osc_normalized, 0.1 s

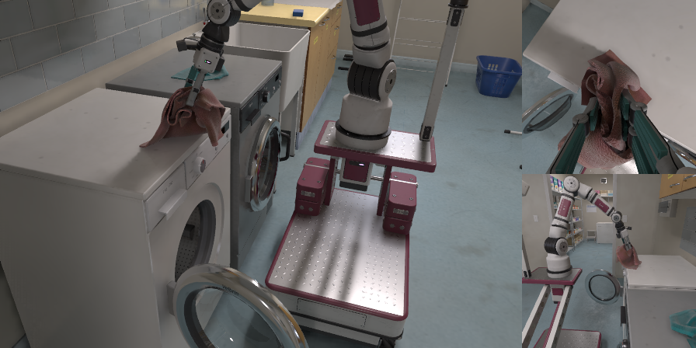R 518 -469 1000, 16 -35 -92, -87 -49 3, 27. Camera 1566 39 1435, -83 -23 -51, -29 96 4

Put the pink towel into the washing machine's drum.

[0.049, 0.121, -0.043, 0.005, 0.002, 0.023, 0.70]
